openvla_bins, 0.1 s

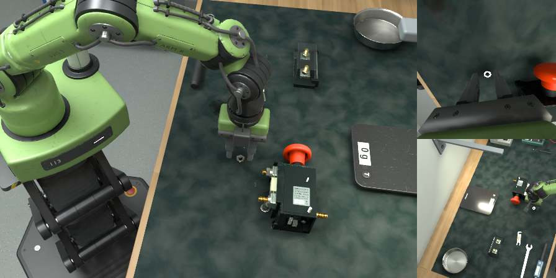R 68 26 899, -1 59 81, 99 12 -8, 34. Camera 1672, 0 -59 -80

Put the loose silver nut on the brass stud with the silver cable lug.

128 131 131 128 128 128 91
